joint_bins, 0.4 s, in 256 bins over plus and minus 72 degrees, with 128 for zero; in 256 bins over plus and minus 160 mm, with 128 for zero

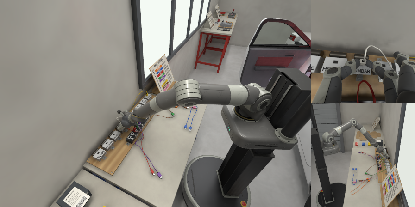R joints -20 70 -34 85 4 -5 125, 825 -136 81, 59 -37 -71, -39 -91 15, 13, tips 0 -20 176, 30 94 176, 0 16 178, -30 95 177. Torso joints 892. Base. Camera 528 639 951, 4 -76 -65, -100 -4 -1

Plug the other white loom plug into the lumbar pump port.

128 130 128 127 129 127 128 1 128 137 123 128 128 128 128 115 119 128 130 127 128 128 128 128
